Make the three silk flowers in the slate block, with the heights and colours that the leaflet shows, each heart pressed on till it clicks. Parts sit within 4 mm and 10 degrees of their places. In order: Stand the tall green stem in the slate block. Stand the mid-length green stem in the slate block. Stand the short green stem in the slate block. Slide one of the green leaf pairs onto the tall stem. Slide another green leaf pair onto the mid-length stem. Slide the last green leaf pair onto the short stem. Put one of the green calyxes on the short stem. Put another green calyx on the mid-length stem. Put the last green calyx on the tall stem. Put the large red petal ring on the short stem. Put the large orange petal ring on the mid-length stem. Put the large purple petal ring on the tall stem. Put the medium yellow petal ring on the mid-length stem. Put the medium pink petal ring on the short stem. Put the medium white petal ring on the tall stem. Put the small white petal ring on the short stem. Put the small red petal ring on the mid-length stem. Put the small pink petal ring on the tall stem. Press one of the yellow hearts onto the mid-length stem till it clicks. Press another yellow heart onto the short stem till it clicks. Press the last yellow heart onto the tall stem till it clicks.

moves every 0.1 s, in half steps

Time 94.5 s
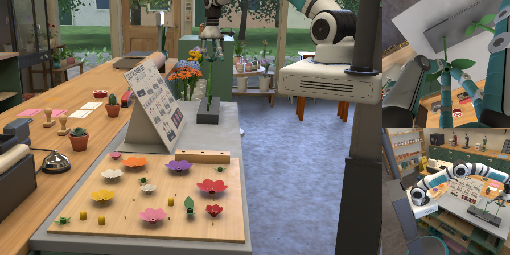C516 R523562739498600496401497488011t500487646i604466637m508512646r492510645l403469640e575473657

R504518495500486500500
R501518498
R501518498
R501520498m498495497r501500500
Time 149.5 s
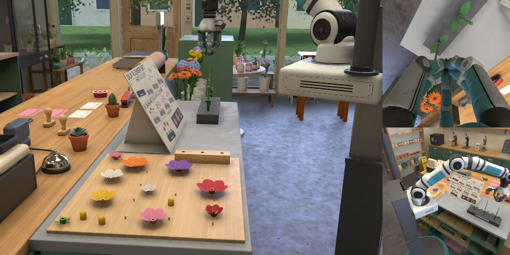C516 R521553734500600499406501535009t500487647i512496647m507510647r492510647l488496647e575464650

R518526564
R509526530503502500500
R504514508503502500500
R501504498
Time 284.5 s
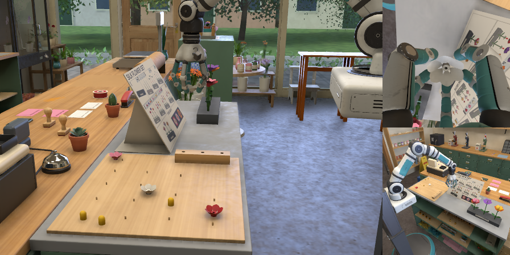C516 R501568607500600499424500565053t500465647i532490647m520527646r480528647l468489647e577451566

R517480622502478501500
R495486604500482500500
R473492581501486498500
R462500549503492500500
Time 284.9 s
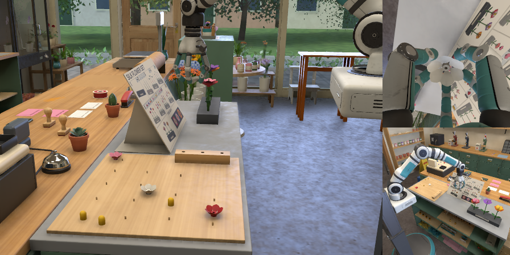C516 R500565629500600499416501554053t500465647i532490647m520527646r480528647l468489647e574458576

R463502524502496501500
R477500507
hold
hold
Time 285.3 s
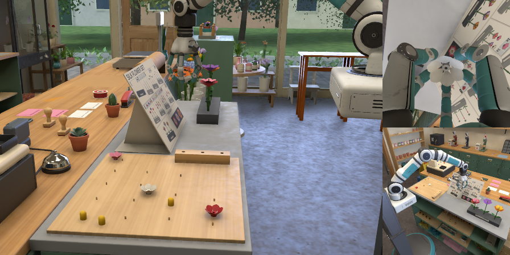C516 R494566633500600500415500552053t500465647i532490647m520527646r480528647l468489647e571462578

hold
hold
R501500498
R501500496
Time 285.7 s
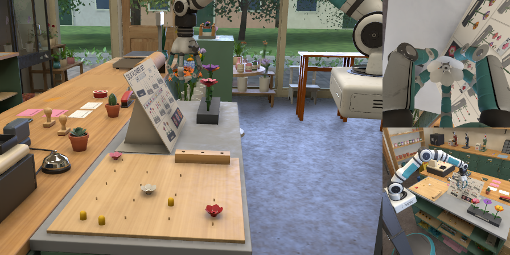C516 R494566633500600500415500552053t500465647i532490647m520527646r480528647l468489647e571462578

hold
hold
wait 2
B500499500
B500498500
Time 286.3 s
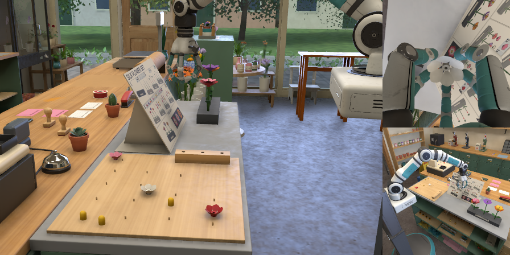C516 R494566632500600500415500552053t500465647i532490647m520527646r480528647l468489647e571462578

B500497500
B501496500
B501496500
B501495500
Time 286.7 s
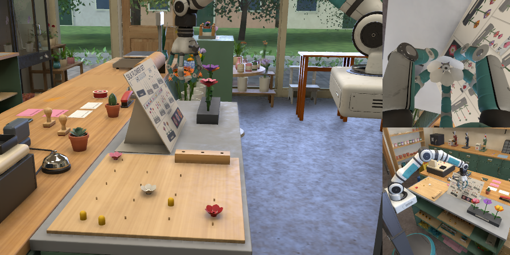C516 R494566634500600500415500552053t500465647i532490647m520527646r480528647l468489647e571462580

B501494500
B501492500
B501492500
B501491500
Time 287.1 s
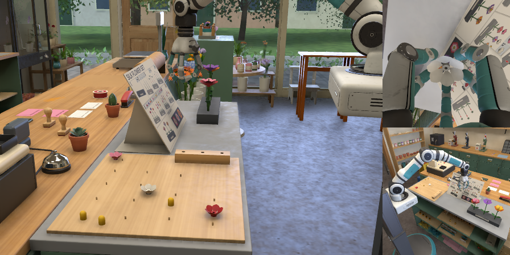C516 R495566637500600500415500552053t500465647i532490647m520527646r480528647l468489647e571462583

B501491500
B501490500
B501490500
B501490501
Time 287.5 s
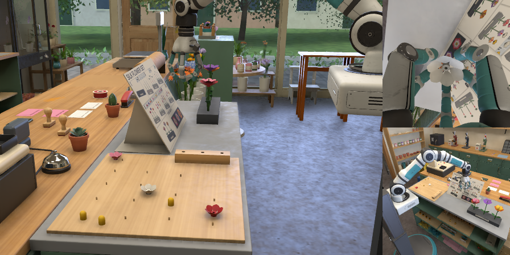C516 R495566641500600500415500552053t500465647i532490647m520527646r480528647l468489647e572462587

B501490500
B501489500
B501489500
B502489500
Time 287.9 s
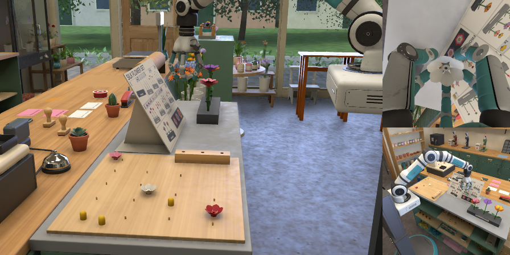C516 R496566646500600500415500552053t500465647i532490647m520527646r480528647l468489647e572462591

B502490500
B501490500
B501490500
B501491500
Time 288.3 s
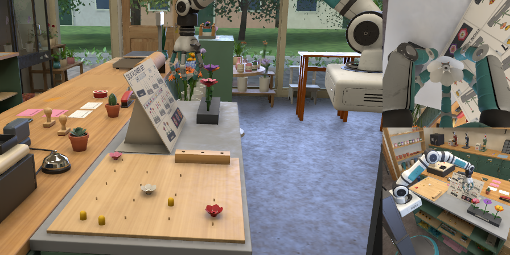C516 R496566650500600500415500552053t500465647i532490647m520527646r480528647l468489647e573462596

B501492500
B501492500
B501492501
B501493501
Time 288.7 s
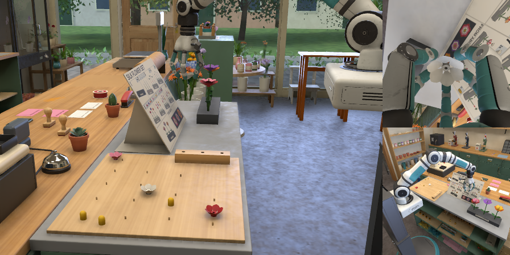C516 R496566654500600500415500552053t500465647i532490647m520527646r480528647l468489647e573462599

B501494500
B500495500
B500496500
hold
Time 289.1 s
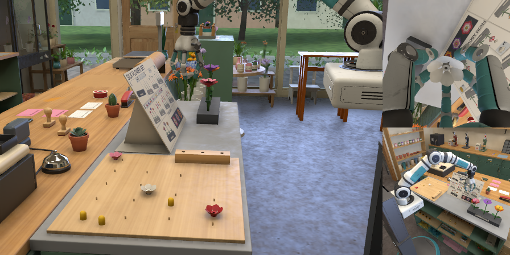C516 R497566656500600500415500552053t500465647i532490647m520527646r480528647l468489647e573462602

B501498500
R501498498
hold
B500498500
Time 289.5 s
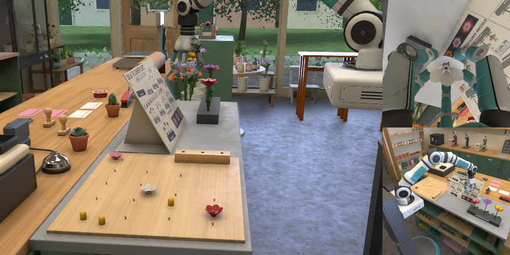C516 R496566656500600500415500552053t500465647i532490647m520527646r480528647l468489647e573462602

B500496500
B501493500
B501492500
B501491500
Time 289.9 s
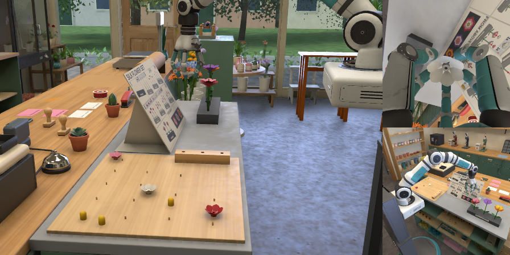C516 R497566659500600500415500552053t500465647i532490647m520527646r480528647l468489647e574462605

B501491500
B501490500
B501491500
B501492500
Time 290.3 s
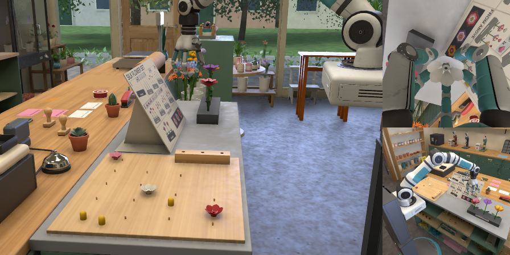C516 R497566663500600500415500552053t500465647i532490647m520527646r480528647l468489647e574462609

B501493500
B501495500
hold
hold
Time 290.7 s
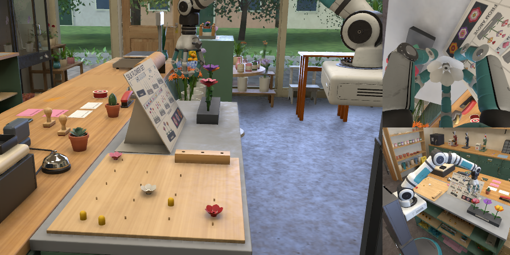C516 R497566665500600500415500552053t500465647i532490647m520527646r480528647l468489647e574462611

hold
hold
R507490513500498500500
R516480531500494500500
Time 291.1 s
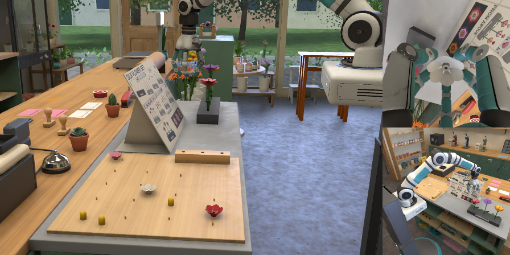C516 R498565666500600500414500552053t500465647i532490647m520527646r480528647l468489647e574462611

R526470557500488500500
R535464577500480500500
R542462594500472500500
R544460601500468500500
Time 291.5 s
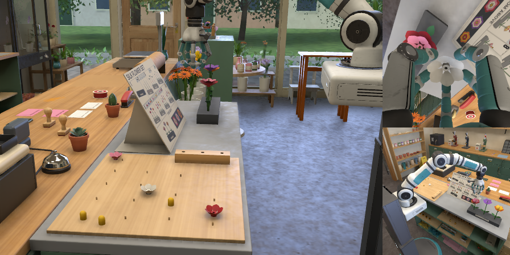C516 R504558682500600500408500539053t500465647i532490647m520527646r480528647l468489647e578464618

R546462605500466500500
R545464603503466500500
R543468597503472500500
R538472583500478500500
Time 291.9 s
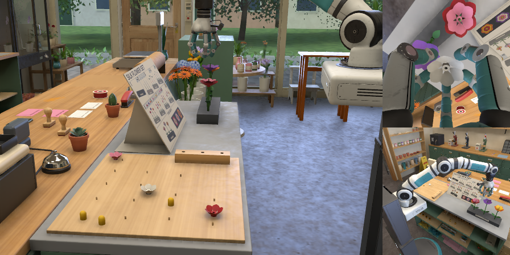C516 R514550704500600500401500516053t500465647i532490647m520527646r480528647l468489647e580472628

R529482560500486500500
R518492535503494500500
R509496515503498500500
hold
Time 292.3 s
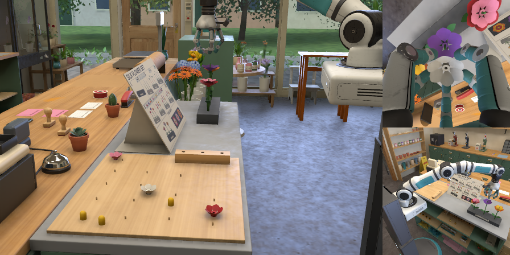C516 R518548714500600500400500509053t500465647i532490647m520527646r480528647l468489647e581479633

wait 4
R501496496
hold
hold
hold
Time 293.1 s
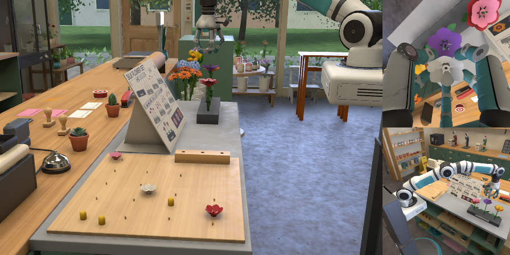C516 R518548714500600500400500509053t500465647i532490647m520527646r480528647l468489647e581479633

R507502495
R511510493
R512516492
R513520490
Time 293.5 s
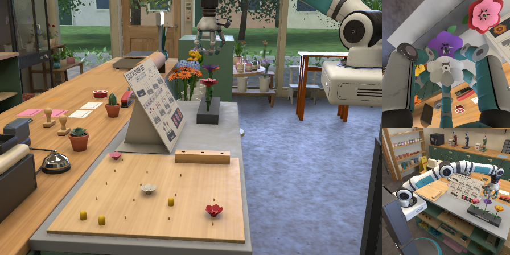C516 R519551713500600500400500509053t500465647i532490647m520527646r480528647l468489647e582477633

R512524492
R508524494
R504522495
R503518497
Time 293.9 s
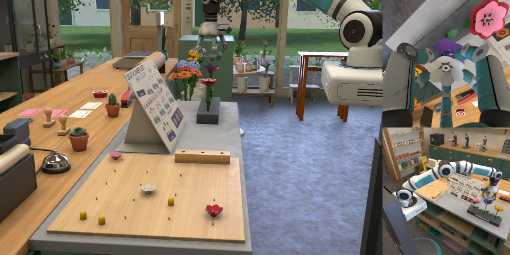C516 R521556712500600500400500509053t500465647i532490647m520527646r480528647l468489647e583476632

R503514497
R503512497
R503512497
R503514497
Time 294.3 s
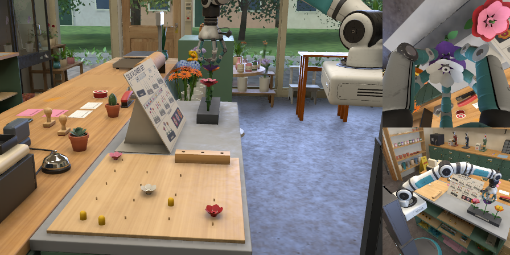C516 R521560712500600500400500509053t500465647i532490647m520527646r480528647l468489647e582476633

R501510498
R501506498
hold
hold
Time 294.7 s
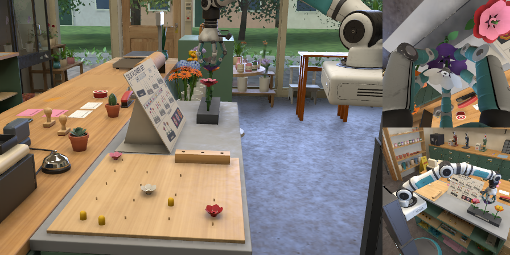C516 R521562712500600500400500509053t500465647i532490647m520527646r480528647l468489647e582477633

hold
R503486497
R501472498
R500462497
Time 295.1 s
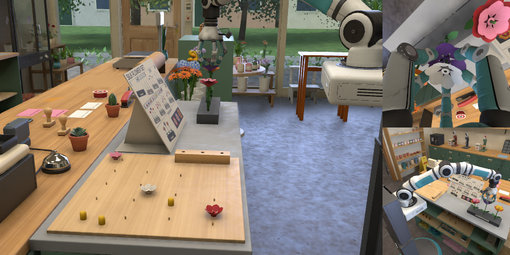C516 R521559712500600500400500509053t500465647i532490647m520527646r480528647l468489647e582476633

R498462499
R496462502
R492464506
R491470505
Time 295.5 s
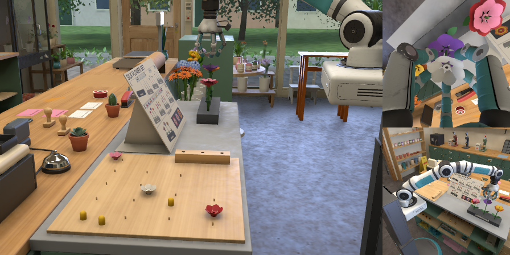C516 R519551713500600500400500509053t500465647i532490647m520527646r480528647l468489647e582477633

R495476503
R499484502
hold
hold
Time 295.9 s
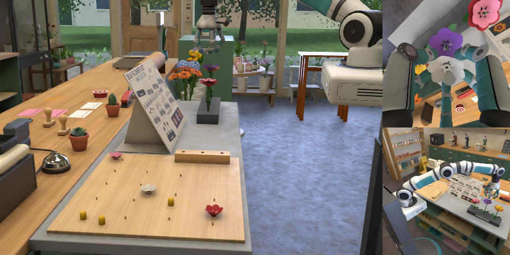C516 R518548714500600500400500509053t500465647i532490647m520527646r480528647l468489647e581479634

hold
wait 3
R505504494500504500500
R509510492500508500500
R511514493500510500500
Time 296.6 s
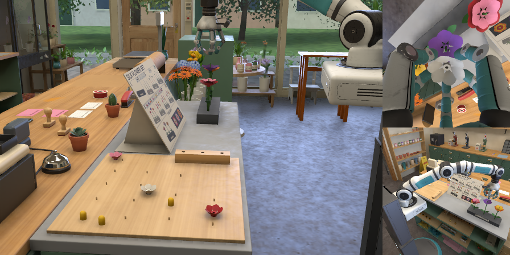C516 R519550713500600500401500512053t500465647i532490647m520527646r480528647l468489647e582478633

R512520492500512500500
R509524492500510500500
R505524494500508500500
R504520495500506500500
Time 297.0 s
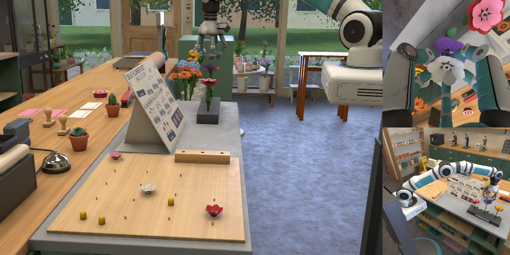C516 R520555713500600500402500519053t500465647i532490647m520527646r480528647l468489647e582476633

R503516497
R503514497
R503512497
R501512498
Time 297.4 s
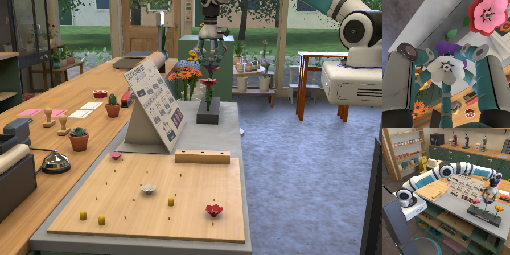C516 R521559712500600500402500520053t500465647i532490647m520527646r480528647l468489647e582477633

R501514498
R503512497
R503508497
hold
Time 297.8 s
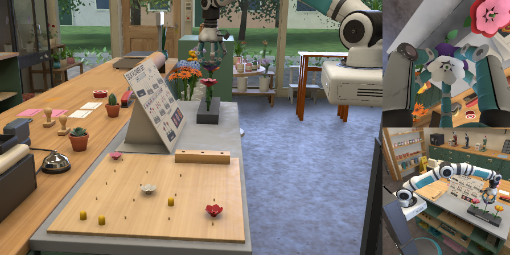C516 R521562712500600500402500520053t500465647i532490647m520527646r480528647l468489647e582478633

hold
hold
Rt500497500i504499500m502503500r498503500l496499500
Rt500493500i507498500m504506500r496506500l493498500
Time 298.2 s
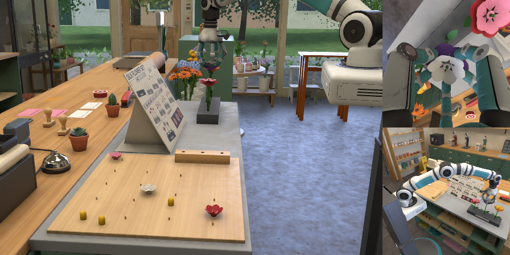C516 R521562713500600500402500520056t500464647i534489647m521529646r479529647l466489647e582478633

Ri507497500m504506500r496506500l493498500
Ri505498500r497504500
hold
hold
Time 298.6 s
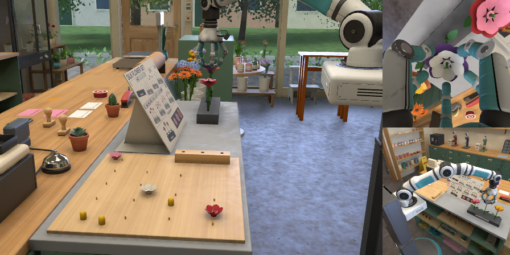C516 R521562713500600500402500520067t500458647i540487647m525534646r476534647l460487647e582478633

hold
hold
R503480497
R501462496
R498460483
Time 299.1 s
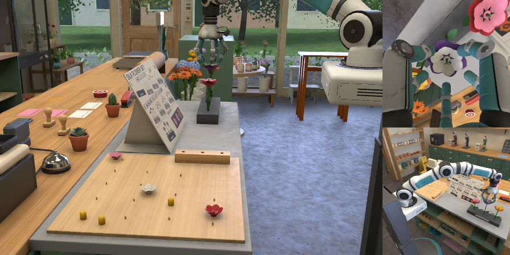C516 R521557712500600500402500520067t500458647i540487647m525534646r476534647l460487647e582477633

R494470467500496500500
R488482436500492500500
R482492405500490500500
R477500383500488500500
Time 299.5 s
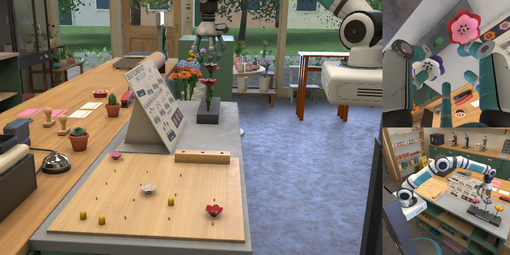C516 R517555697500600500401500514067t500458647i540487647m525534646r476534647l460487647e583466625

R473506375500486500500
R473512372500482500500
R474516373499480502500
R473516375499480502500
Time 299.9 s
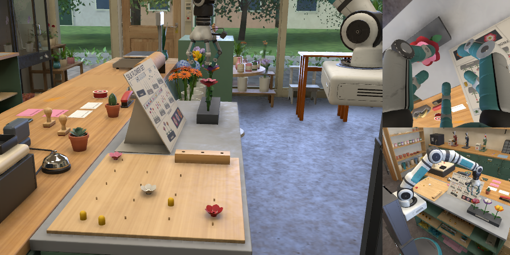C516 R511558669500600501400500501067t500458647i540487647m525534646r476534647l460487647e583455611

R474518376498478499500
R474518376498476499500
R473520375499474502500
R474520376499474502500
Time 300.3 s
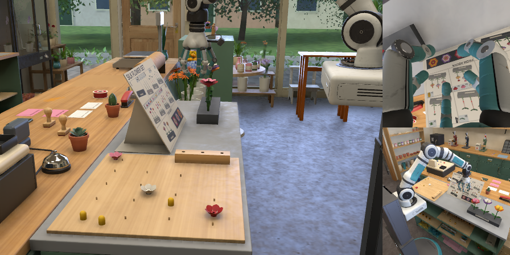C516 R504563642500600501402500483067t500458647i540487647m525534646r476534647l460487647e582449600

R474522376498474499500
R473522378498472499500
R473524378499472502500
R475524379499472502500
